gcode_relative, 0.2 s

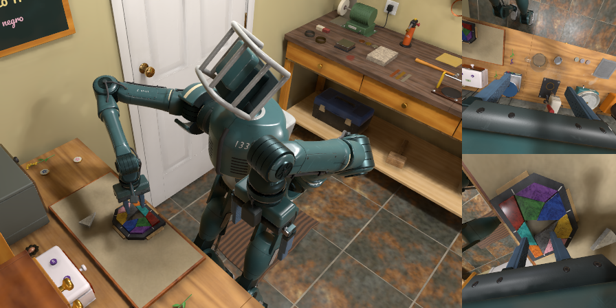R 365 -205 69, 1 0 -100, 97 -25 1, 43. L 407 363 516, 0 0 -100, 0 100 0, 110. Base. Camera 797 626 1161, -55 -49 -68, -70 72 4

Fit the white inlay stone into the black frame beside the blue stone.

T1 G91 G1 X36.7 Y-22.8 Z0.3 A0.3 B0.0 C-19.3 S51.1
